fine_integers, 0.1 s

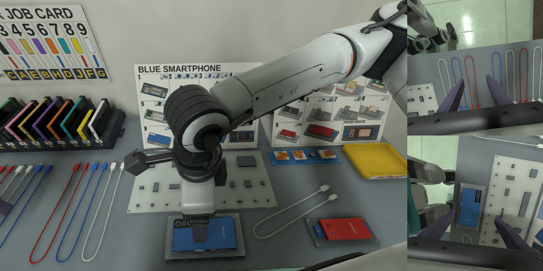R 303 -52 134, 1 0 -100, 98 -22 1, 108. L 397 365 166, 0 0 -100, 20 98 0, 60. Base. Camera 147 -21 530, 66 -18 -73, -26 -97 0
30321,-5235,13385,24486,19651,94,10753,39659,36464,16556,-3121,-31240,33,5953,0,0,0

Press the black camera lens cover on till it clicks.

28699,-9293,14824,24433,19613,2,12800,39681,36441,16538,-3119,-31241,15,5953,-3,-1,0
